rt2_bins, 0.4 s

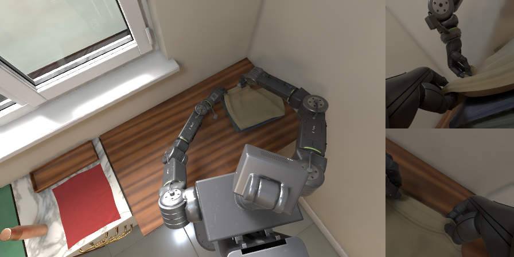R 641 -245 56, -16 0 -99, 99 0 -16, 0, tips 13 42 100, 18 51 106, 3 50 106, -11 44 103, -23 45 92. L 624 -131 54, 42 -57 -71, -42 57 -71, 0, tips 16 -41 101, 19 -54 107, 2 -47 105, -11 -41 102, -23 -43 92. Base. Camera 50 124 1068, 37 -3 -93, -21 -98 -5

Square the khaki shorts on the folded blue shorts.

0 129 128 124 127 127 128 255 126 117 136 128 135 132 128 132 130 128 131 128 128 130 128 128 128 125 128 128 128 255 128 128 128 128 128 128 128 128 128 128 128 128 128 128 128 128 128 128
